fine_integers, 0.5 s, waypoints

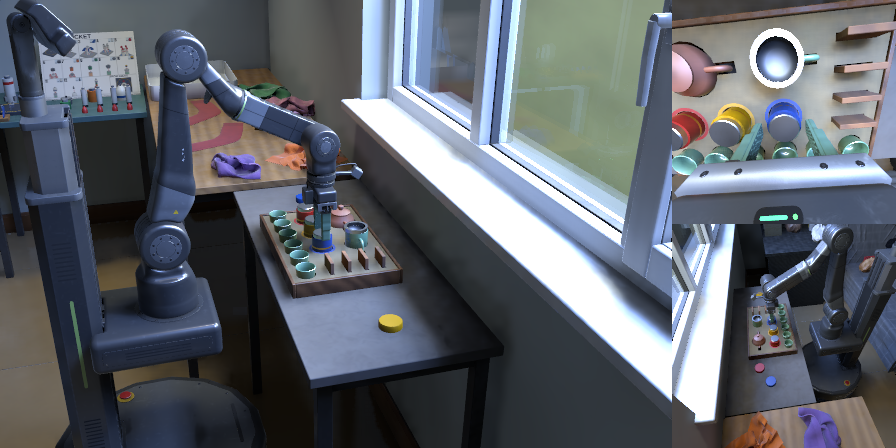R 442 -43 824, 0 -1 -100, -2 -100 1, 61. Base. Camera 4 -1598 1584, 26 87 -42, 96 -29 0
44236,-4271,82412,31341,-347,42,6077,0,0,0

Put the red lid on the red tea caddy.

46822,2995,88604,31342,-351,80,6577,-1,5,1
